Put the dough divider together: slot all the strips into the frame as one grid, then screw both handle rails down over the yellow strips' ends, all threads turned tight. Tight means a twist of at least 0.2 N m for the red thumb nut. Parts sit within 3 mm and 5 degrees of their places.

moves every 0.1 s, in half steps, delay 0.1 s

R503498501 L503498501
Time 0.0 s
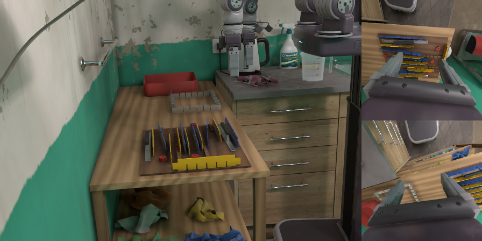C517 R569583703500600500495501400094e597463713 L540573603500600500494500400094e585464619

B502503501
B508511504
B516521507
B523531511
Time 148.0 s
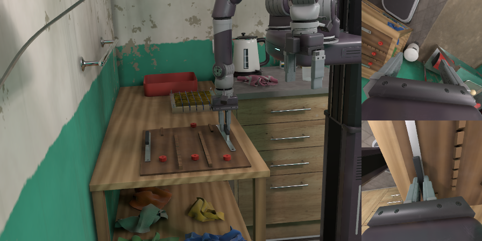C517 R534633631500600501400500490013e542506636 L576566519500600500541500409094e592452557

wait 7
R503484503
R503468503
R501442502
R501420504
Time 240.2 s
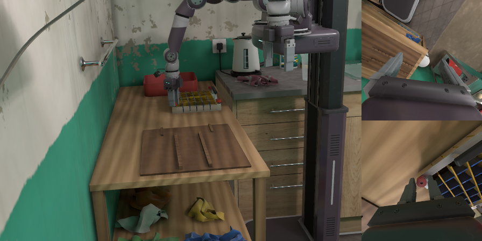C517 R485632729501600501525499597031e516513731 L573566578500600500542500409094e589452616

R501498502501564502500
R501498502501606502500
R501498502500614500500
R501498502500612500500
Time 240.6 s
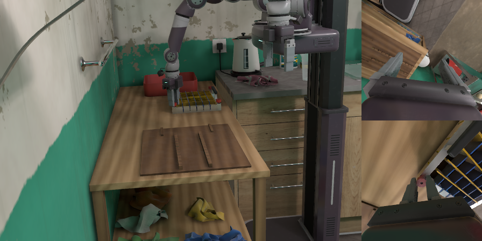C517 R485632729500600501570499571025e516513731 L573566578500600500542500409094e589452616

R503498501500612500500
R503498503500614500500
R503498503500612500500
R503498503500612500500
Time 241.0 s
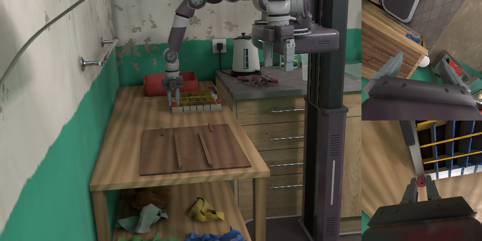C517 R485632729500600500599500486025e516513731 L573566578500600500542500409094e589452616

R503498503500614500500
R503498503500612500500
R505498502502612499500
R505498502502612499500
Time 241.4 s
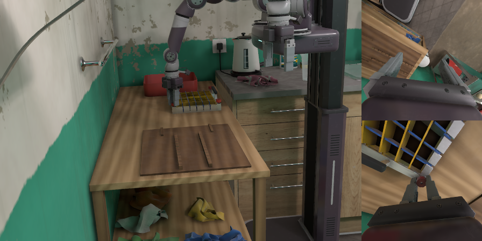C517 R484632729500600500555500417025e516513731 L573566578500600500542500409094e589452616

R505498502500612500500
R505498502500612500500
R505498502500610500500
R504498501500612500500
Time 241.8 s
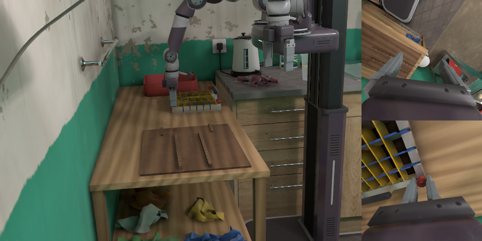C517 R484632730500600500475500403025e517513731 L573566578500600500542500409094e589452616

R504498501500612500500
R504498501500612500500
R504498501500612500500
R504498501500612500500
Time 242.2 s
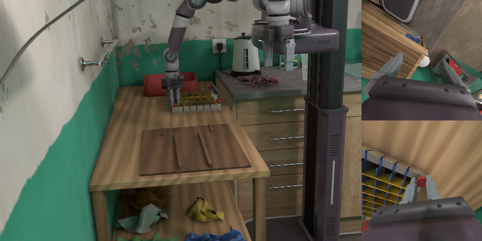C517 R484632730500600500417500444025e517513731 L573566578500600500541500409094e589452616

R504498499500612500500
R504498499500612500500
R504498499500614500500
R504498499500612500500
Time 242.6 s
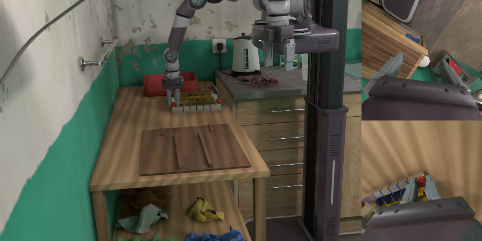C517 R485632730500600501406500535025e517513731 L573566578500600500541500409094e589452616

R502498499500612500500
R502498499500612500500
R502498499500604500500
R502498499500564500500
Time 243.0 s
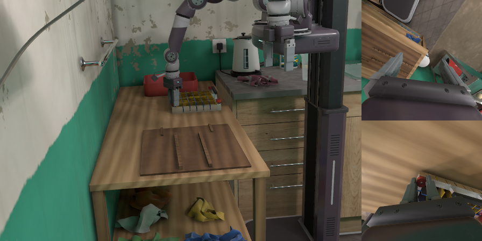C517 R485632730500600501453500588025e517514731 L573566578500600500541500409094e589452616

R502498499500524500500
hold
hold
R502498499500452500510
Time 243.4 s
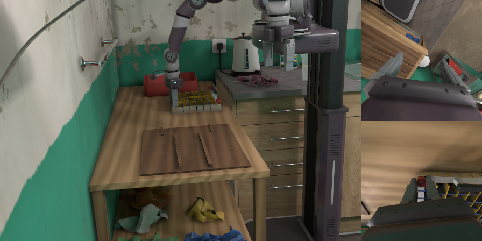C517 R485632730500600501471499596025e517514731 L573566578500600500541500409094e589452616

R502498499500406500507
R503498501500388500500
R501498502500388500500e492498501 Le501500502
R501498502499388498500
